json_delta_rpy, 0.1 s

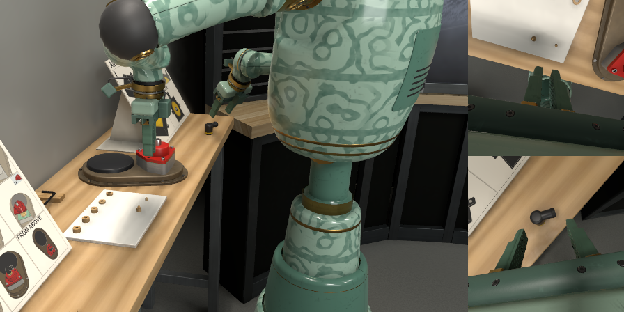R 471 -215 944, 54 -13 -83, -23 -97 0, 58. L 308 305 1007, 0 1 -100, 46 -89 -1, 12. Base. Camera -426 1113 1422, 50 -79 -37, -84 -55 4

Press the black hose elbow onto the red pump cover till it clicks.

{"left": {"position": {"x": -5.3, "y": 10.9, "z": 1.5}}}
